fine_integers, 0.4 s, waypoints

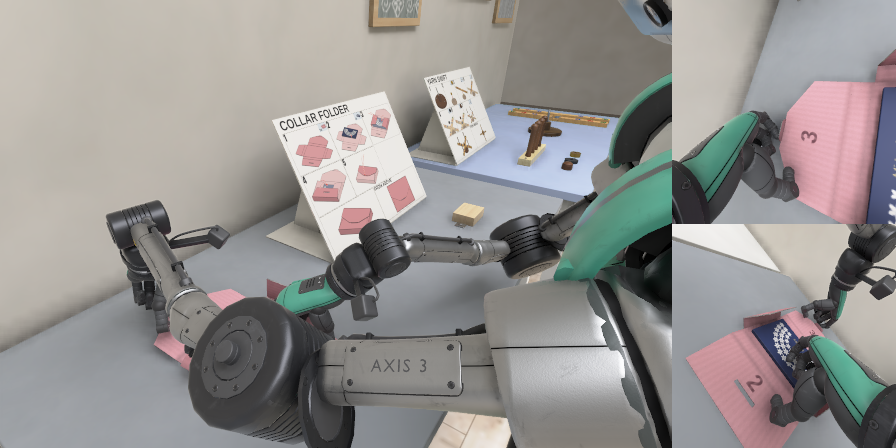R 457 106 829, 10 6 -99, 86 49 12, 37, tips 15 12 113, 15 83 114, 6 44 74, -10 41 66, -22 39 60. L 672 183 825, -13 22 -97, -76 60 24, 30, tips 16 -16 107, 16 -78 108, 7 -44 74, -10 -40 66, -22 -39 60. Base. Camera 134 456 1289, 51 -73 -46, -81 -58 1
45725,10647,82922,15522,26602,1563,3656,1502,1176,11328,1517,8282,11434,580,4382,7444,-985,4057,6587,-2160,3932,5958,67200,18252,82496,13319,-27903,-4037,2985,1579,-1583,10691,1608,-7776,10794,652,-4362,7379,-986,-4007,6590,-2157,-3912,5951,0,0,0

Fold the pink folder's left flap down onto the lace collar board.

45676,10529,82280,15560,26643,1403,4069,1602,776,11428,1453,8316,11512,628,4381,7425,-955,4040,6574,-2119,3955,5970,67196,18452,85370,13236,-28044,-3770,4776,1472,-180,12439,1477,-9106,12580,653,-4362,7389,-1039,-4021,6532,-2072,-3877,5946,-1,13,3
